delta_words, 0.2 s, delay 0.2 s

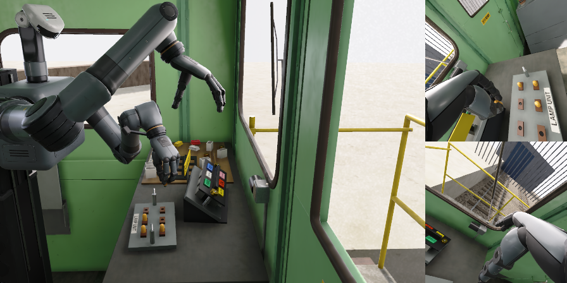R -38 210 947, 0 100 0, 100 0 -6, 96, tips 17 -13 122, 29 106 123, 6 107 125, -18 107 121. L -151 483 1079, -1 100 1, -68 -1 74, 4, tips 18 -36 123, 24 -56 125, 6 -56 125, -14 -43 56. Base. Camera 639, 0 31 95, 100 -1 0

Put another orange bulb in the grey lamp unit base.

R right 0 L left 12 down 71 near 34 tipnear 1 cw 6 close 4t501489497i500504499m500508497r500500500 B500500500
